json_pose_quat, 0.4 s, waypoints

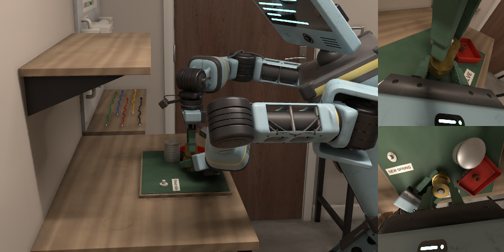R 522 31 938, 0 0 -100, 29 -96 0, 37. L 521 32 884, 68 -63 -38, -68 -73 -1, 49. Base. Camera 248 1393 1423, 19 -94 -29, -98 -20 0
{"right": {"position": [0.522, 0.031, 0.938], "rotation": [0.001, -0.989, -0.148, -0.001], "gripper": 0.037}, "left": {"position": [0.521, 0.032, 0.884], "rotation": [0.202, 0.772, -0.307, 0.520], "gripper": 0.049}, "base": [0.000, 0.000, 0.000]}

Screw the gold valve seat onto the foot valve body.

{"right": {"position": [0.521, 0.031, 0.937], "rotation": [0.003, -0.954, 0.301, 0.000], "gripper": 0.000}, "left": {"rotation": [0.203, 0.771, -0.305, 0.520], "gripper": 0.039}}
